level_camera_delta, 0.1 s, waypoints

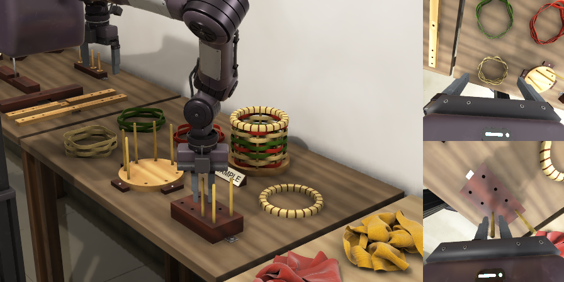R -23 731 1413, 0 100 0, 100 0 -3, 22. L -321 584 1941, 0 100 0, 80 0 -60, 110. Base. Camera 821, 0 39 92, 100 1 0

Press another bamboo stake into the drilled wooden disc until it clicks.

R499525499501500500500 L499500499499499499500 B500500500
